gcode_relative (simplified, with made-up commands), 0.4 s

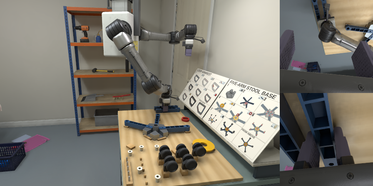R 320 99 864, 0 0 -100, 35 -94 0, 26. L 470 130 1311, 0 0 -100, 0 -100 0, 94. Base. Camera 383 -1243 1406, -19 94 -29, 98 20 1

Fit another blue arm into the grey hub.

T1 G91 G1 X0.1 Y-2.2 Z3.9 A0.0 B0.0 C-0.5 S0.8
